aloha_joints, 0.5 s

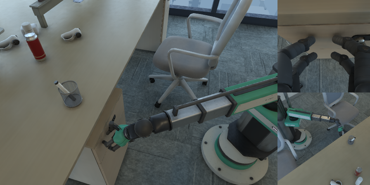R joints 10 115 116 -29 -56 135, 871 -240 614, 49 -49 -72, -71 -71 0, 30, tips 18 -23 147, 18 24 147, -18 22 147, -18 -22 146. Torso joints 461. Camera 954 222 1428, -32 -60 -74, -88 48 -1
[0.169, 0.115, 0.116, -0.507, -0.973, 2.350, 0.24, 0.018, -0.023, 0.147, 0.018, 0.024, 0.147, -0.018, 0.022, 0.147, -0.018, -0.022, 0.146, 0.461]

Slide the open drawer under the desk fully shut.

[0.164, 0.114, 0.114, -0.513, -0.973, 2.354, 0.21, 0.019, -0.022, 0.146, 0.018, 0.021, 0.147, -0.018, 0.021, 0.146, -0.018, -0.021, 0.146, 0.461]
